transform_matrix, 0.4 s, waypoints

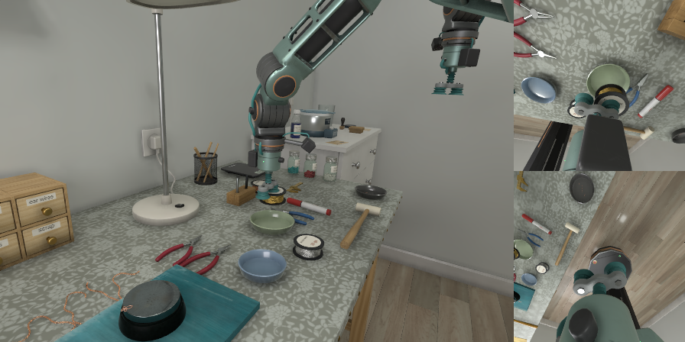R 532 2 331, 0 0 -100, 0 -100 0, 40. L 556 422 95, 2 -2 -100, 72 -69 3, 0. Camera -75 607 336, 93 -23 -28, -23 -97 4
right matrix: 1.000 0.001 -0.001 0.532 0.001 -1.000 0.000 0.002 -0.001 0.000 -1.000 0.331; gripper: 0.040
left matrix: 0.689 0.725 0.018 0.556 0.725 -0.688 -0.019 0.422 -0.002 0.026 -1.000 0.095; gripper: 0.000

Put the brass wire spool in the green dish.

right matrix: 1.000 0.001 0.000 0.532 0.001 -1.000 0.000 0.002 0.000 0.000 -1.000 0.331
left matrix: 0.688 0.725 -0.006 0.556 0.725 -0.688 0.008 0.418 0.002 -0.010 -1.000 0.079
